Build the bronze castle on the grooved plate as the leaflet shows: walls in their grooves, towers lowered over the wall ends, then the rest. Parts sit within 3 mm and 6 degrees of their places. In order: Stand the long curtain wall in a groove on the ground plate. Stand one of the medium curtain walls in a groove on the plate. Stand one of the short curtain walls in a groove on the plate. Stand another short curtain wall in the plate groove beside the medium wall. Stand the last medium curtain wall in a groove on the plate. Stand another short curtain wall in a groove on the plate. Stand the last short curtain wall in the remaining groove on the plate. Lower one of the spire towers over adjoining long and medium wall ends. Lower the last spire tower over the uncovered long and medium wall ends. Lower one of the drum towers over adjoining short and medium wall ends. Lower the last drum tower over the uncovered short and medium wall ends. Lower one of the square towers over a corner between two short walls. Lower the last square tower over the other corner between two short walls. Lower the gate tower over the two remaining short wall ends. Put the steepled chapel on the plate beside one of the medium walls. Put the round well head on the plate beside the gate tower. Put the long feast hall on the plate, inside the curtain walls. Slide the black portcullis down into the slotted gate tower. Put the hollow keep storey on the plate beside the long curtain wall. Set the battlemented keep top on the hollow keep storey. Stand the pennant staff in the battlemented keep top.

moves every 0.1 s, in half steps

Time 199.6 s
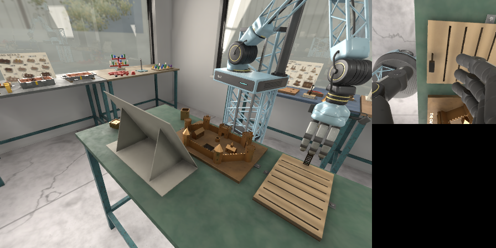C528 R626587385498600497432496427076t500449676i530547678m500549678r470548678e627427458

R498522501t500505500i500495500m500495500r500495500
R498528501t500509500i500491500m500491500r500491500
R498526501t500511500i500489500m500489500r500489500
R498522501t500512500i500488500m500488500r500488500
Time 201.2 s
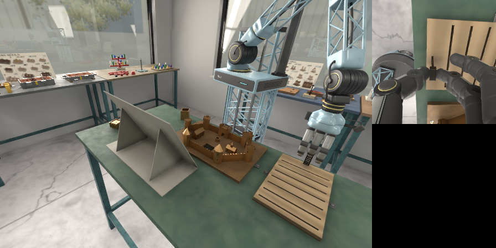C528 R626595385498600497432496427008t500481676i530536678m500512676r470536678e628431453

Rt500507499
Rt500509498m500489495
Rt500512497
Rt500513495
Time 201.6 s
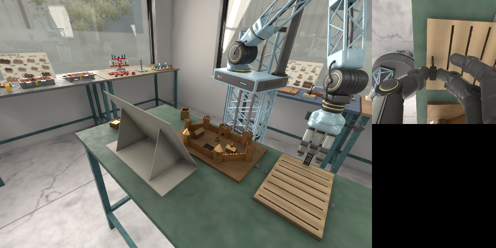C528 R626595385498600497432497427007t500482677i530536678m500512676r470536678e628431453

hold
hold
R500482500
R498458501
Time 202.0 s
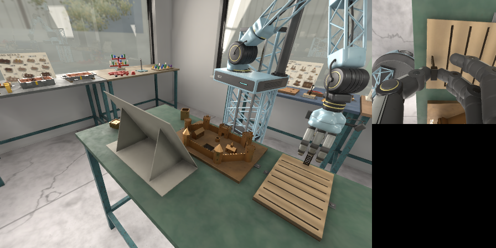C528 R626592385498600497432497427007t500484676i530536678m500514676r470536678e627430454

R491434508
R479422516e488454550
R458428531
R439444548
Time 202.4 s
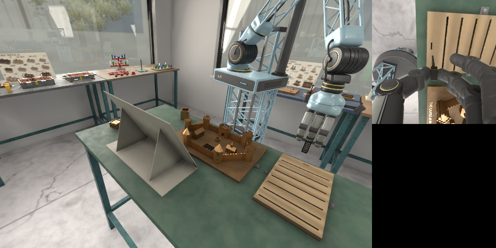C528 R620577390498600497432496427007t500484676i530536678m500514676r470536678e624420464

R422464557
R415480561
R415488563
R415488563
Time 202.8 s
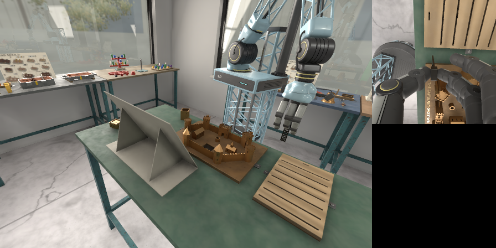C528 R604573401498600497432496427007t500484676i530536678m500514676r470537678e612411473

R415488563
R415488563
R415488563
R415488563
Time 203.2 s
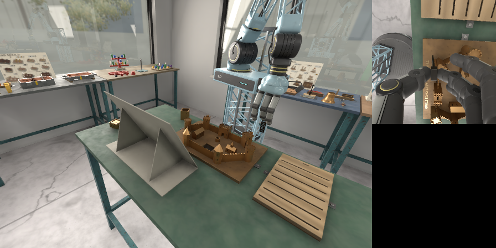C528 R583571417498600497432496427007t500484676i530536678m500514676r470537678e601405480

R415488563e464482531
R416490562e467484532
R416490562
R415488563
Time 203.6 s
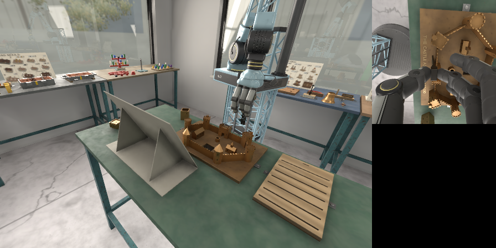C528 R564568431498600497432496427007t500484676i530536678m500514676r470537678e591401488

R419492560
R428500552
R452524534
R478544517
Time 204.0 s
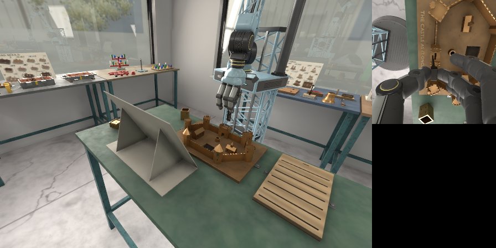C528 R552569440498600497432496427007t500484676i530536678m500514676r470537678e584400491

R494542505
R500528500
R498512501
R500504500
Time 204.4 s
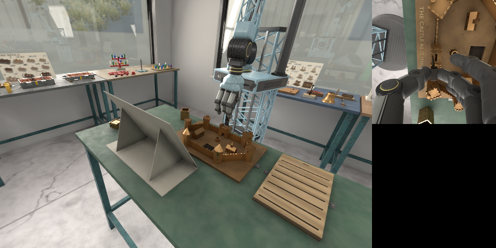C528 R551576441498600497432497427007t500484676i530536678m500514676r470537678e582403483

hold
hold
hold
R499500498
R497502497
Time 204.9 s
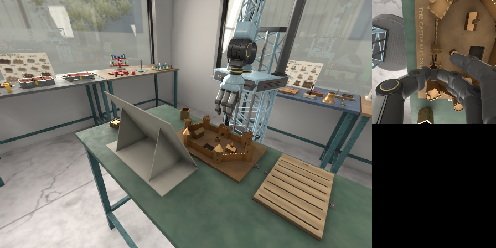C528 R551576440498600497432496427007t500484676i530536678m500514676r470537678e582403483

R496502495498502501500
R495502497
R496502498500502503500
R497502497
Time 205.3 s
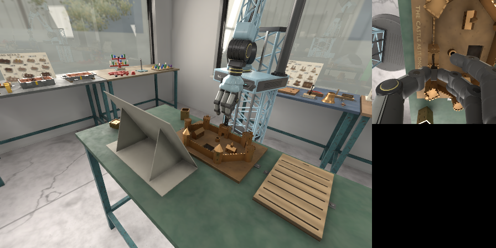C528 R550577440497600497431495428007t500484676i530536678m500514676r470537678e582403482

R500504497498502501500
R499504498
R498504501
R500504500
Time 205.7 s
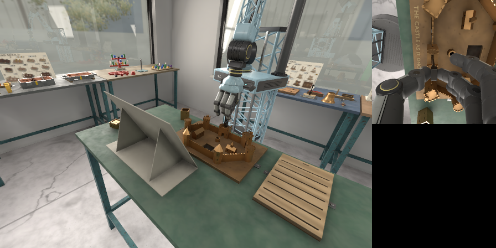C528 R550578439496600496430494429007t500484676i530536678m500514676r470537678e582404481

R500506500
R500508500
R500510500
R500510500
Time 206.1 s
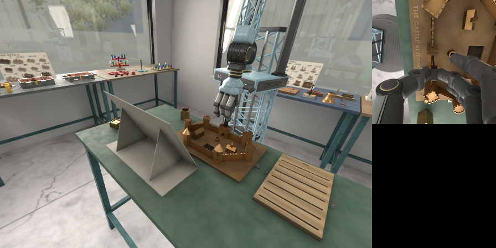C528 R550580439496600496430494429007t500484676i530536678m500514676r470537678e581405479

R500510500
R500510500
R500510500
R501510502
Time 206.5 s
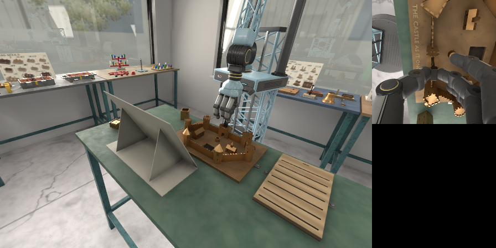C528 R550582439496600496430494429007t500484676i530536678m500514676r470537678e579406476

R501510502
R498510501
R498510501
R500510500
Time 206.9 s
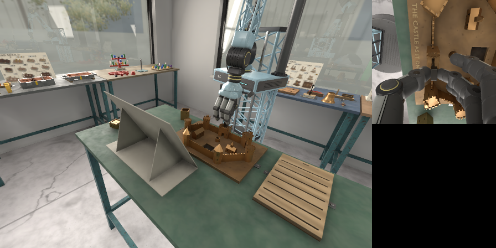C528 R550585439496600496430494429007t500484676i530536678m500514676r470537678e578407474

R500510500
R500510500
R500510500
R500510500
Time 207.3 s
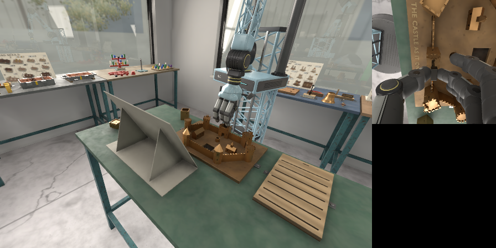C528 R550587439496600496430494429007t500484676i530536678m500514676r470537678e576409472

R500510500
R500510500
R501510502
R501510502
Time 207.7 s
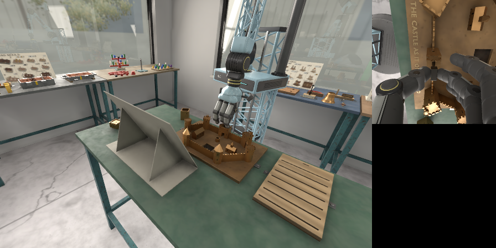C528 R550590439496600496430494429007t500484676i530536678m500514676r470537678e574410470

R498512501
R498512501
R500510500
R500508500
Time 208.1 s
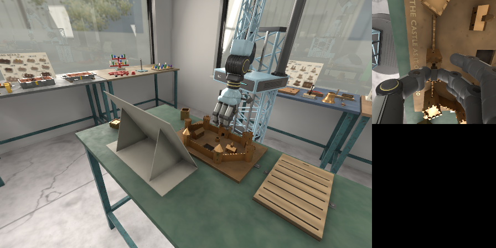C528 R550592439496600496430494429007t500484676i530536678m500514676r470537678e572412467

R500506500
hold
hold
Rt500499500m500490496
R500498500t500499500m500496499
